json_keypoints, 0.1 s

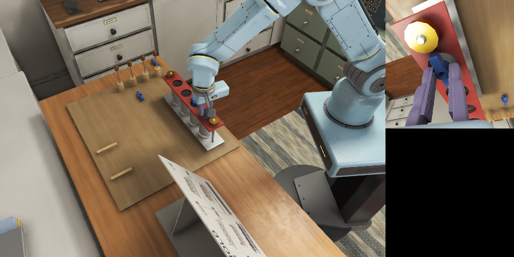R 570 29 998, 0 1 -100, 94 34 0, 17. Camera 640 693 1703, -4 -64 -76, -100 7 -2
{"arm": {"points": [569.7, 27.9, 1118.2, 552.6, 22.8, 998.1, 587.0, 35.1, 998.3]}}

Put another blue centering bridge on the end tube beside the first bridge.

{"arm": {"points": [569.9, 27.9, 1112.7, 555.8, 23.9, 992.6, 583.9, 33.9, 992.7]}}
